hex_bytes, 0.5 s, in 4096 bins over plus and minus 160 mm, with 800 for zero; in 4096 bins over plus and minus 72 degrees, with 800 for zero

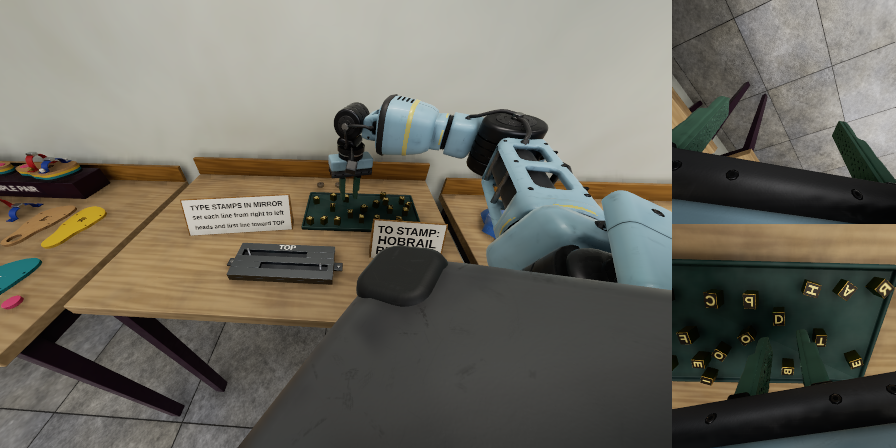R 38 375 558, 0 100 0, -98 0 -20, 27. L -415 145 -123, 0 100 0, -61 0 -79, 110. Base. Head -52 41. Camera 458, 0 66 75, 100 0 0

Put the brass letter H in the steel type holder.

9D59DF9237FB7F8AFAC1F800800800800800800000800800800800800
